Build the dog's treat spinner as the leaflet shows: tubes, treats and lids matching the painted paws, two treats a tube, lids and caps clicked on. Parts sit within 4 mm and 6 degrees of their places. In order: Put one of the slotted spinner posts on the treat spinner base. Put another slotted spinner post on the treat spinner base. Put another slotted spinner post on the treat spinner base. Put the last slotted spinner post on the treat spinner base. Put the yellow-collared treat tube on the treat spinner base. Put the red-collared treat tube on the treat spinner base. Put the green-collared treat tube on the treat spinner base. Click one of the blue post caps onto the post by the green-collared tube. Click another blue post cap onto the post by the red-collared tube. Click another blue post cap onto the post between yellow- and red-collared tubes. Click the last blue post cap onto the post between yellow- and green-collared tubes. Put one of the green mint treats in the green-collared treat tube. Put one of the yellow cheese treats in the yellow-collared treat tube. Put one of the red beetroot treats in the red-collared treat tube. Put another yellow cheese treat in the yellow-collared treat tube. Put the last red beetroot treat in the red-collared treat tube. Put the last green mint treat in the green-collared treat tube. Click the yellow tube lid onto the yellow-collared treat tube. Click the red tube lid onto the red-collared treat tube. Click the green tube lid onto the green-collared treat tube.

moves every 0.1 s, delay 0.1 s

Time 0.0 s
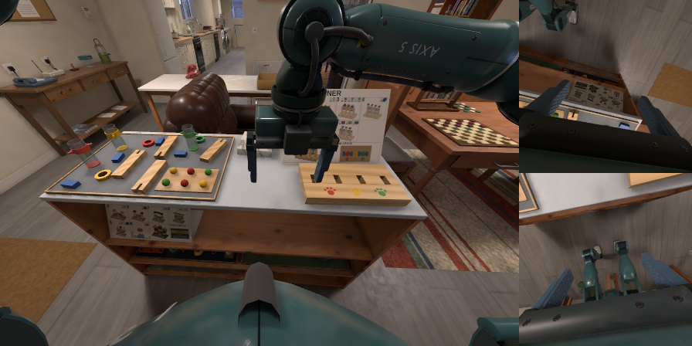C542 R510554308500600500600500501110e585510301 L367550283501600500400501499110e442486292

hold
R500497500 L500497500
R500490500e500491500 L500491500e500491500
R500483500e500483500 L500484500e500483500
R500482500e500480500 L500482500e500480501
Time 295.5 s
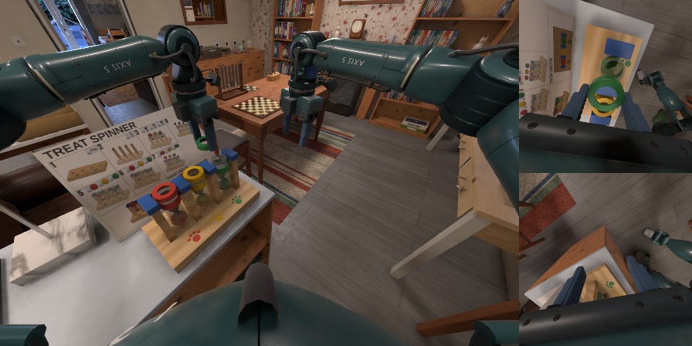C542 R523565362499600499552500415066e574515306 L459563349500600499579500438052e405519299

hold
hold
hold
hold
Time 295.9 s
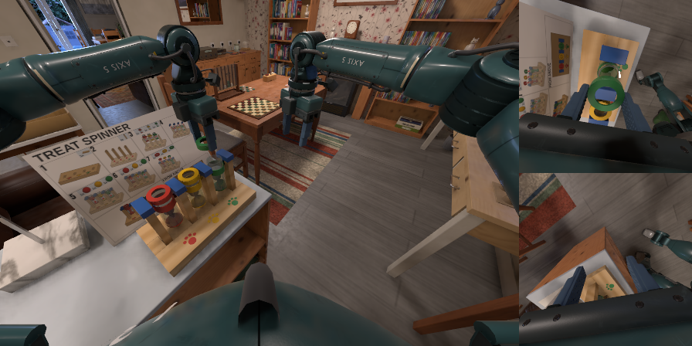C542 R523565362499600500552500415066e575515306 L459563349500600500579500438052e405519299

hold
hold
hold
L501502500502500500500
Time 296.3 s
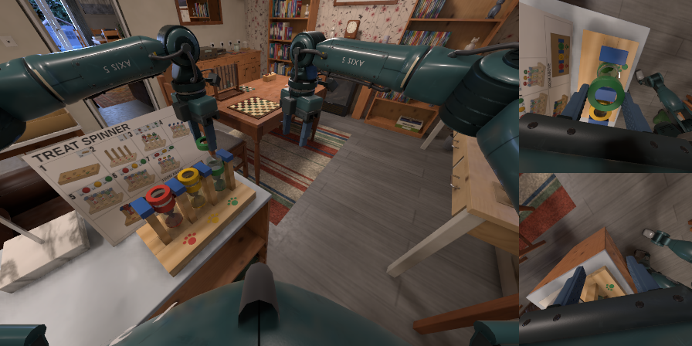C542 R523565362499600500552500415066e574515306 L459563349500600500579500438052e405519299

L502505500504500501500
L502510499508499501500
L504514499511499501500
L504516499513499502500
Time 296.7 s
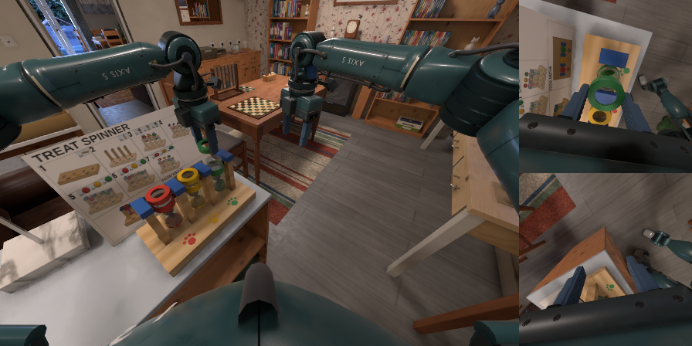C542 R523565362499600500552500415066e574515306 L460566349499600508579506439052e404520298

L504517499513499502500
L503515499510499501500
L503512499506500500500
L501509500502500500500
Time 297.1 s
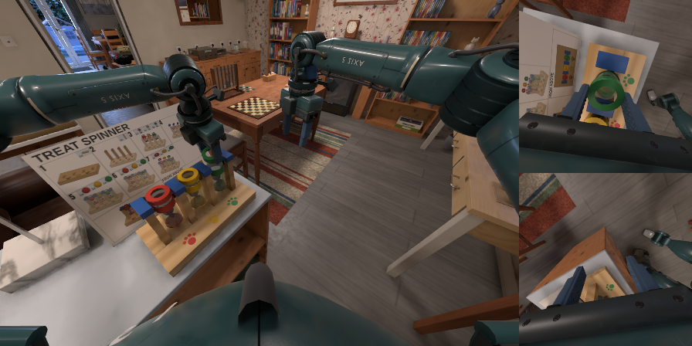C542 R523565362499600500552500415066e574515306 L462573349496597524579518442052e400522297

L500507500
L500503501
L500501502
L500500503498500500500
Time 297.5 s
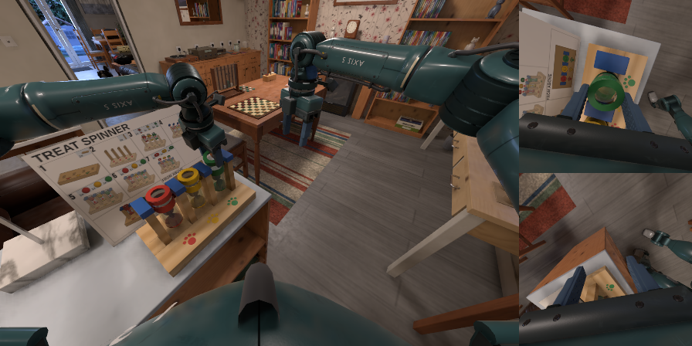C542 R523565362499600500552500415066e574515306 L462574349496597525579518442052e400523297

L499501503496500500500
L499502503492500499500
L499503502488500499500
L500503502486499498500
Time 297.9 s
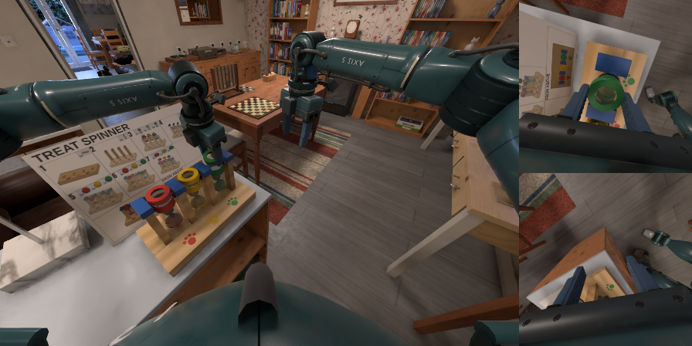C542 R523565362499600500552500415066e574515306 L461575350497599514579511440052e403524299

L501503501488499498500
L500503500492500499500
L500504499
L500503499499500500500
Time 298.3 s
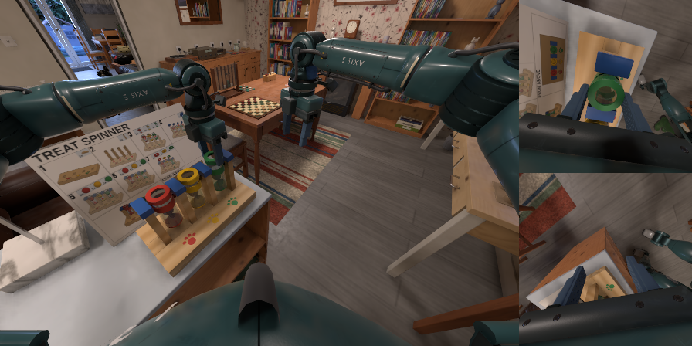C542 R523565362499600500552500415066e574515306 L461576350499600501580502440052e406525300

L500501499
hold
hold
hold
L500501500
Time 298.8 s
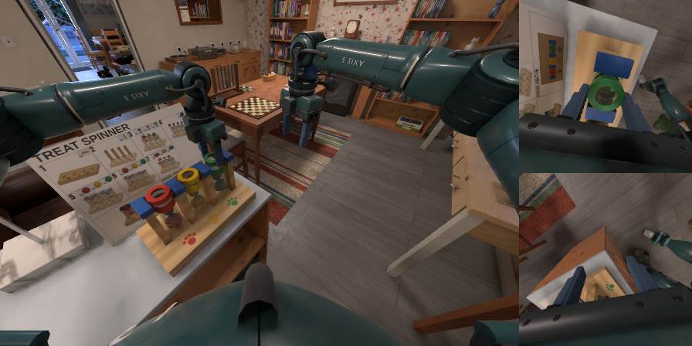C542 R523565362499600500552500415066e574515306 L461577350499600501580502440052e406525301

L500502500
L500505500
L500506500
L500507500
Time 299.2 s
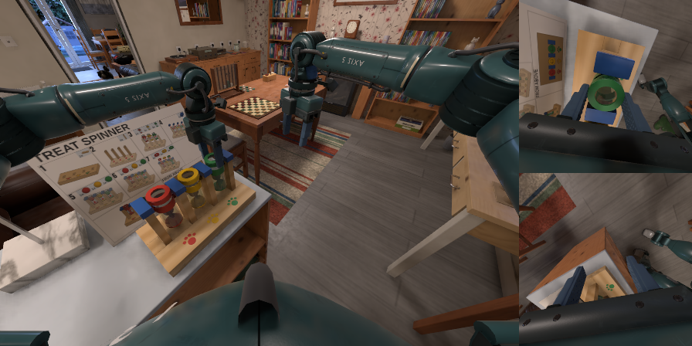C542 R523565362499600500552500415066e574515306 L461578350499600501580502440052e406526301

L500508500
L499509500
L499509500
L499506500
